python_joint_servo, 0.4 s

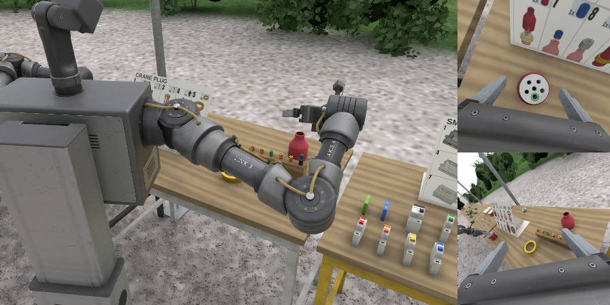R joints 109 129 -74 116 -63 38 -93, 278 -586 1197, 81 41 -42, 33 -91 -25, 110. L joints 91 29 -100 120 -71 -31 -23, 527 141 962, 44 -16 -88, -35 -94 0, 106. Torso joints 775. Base. Camera -728 -467 1684, 84 9 -53, 10 -99 0
right.servo_j([1.907, 2.254, -1.300, 2.021, -1.102, 0.669, -1.621])
right.gripper.move(0.110)
left.servo_j([1.586, 0.511, -1.748, 2.099, -1.233, -0.533, -0.404])
left.gripper.move(0.106)
torso.move(0.775)
base.move(0.000, 0.000, 0.000)

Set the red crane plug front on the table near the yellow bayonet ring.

right.servo_j([1.905, 2.252, -1.294, 2.020, -1.104, 0.672, -1.619])
left.servo_j([1.606, 0.493, -1.768, 2.107, -1.229, -0.528, -0.375])
torso.move(0.772)
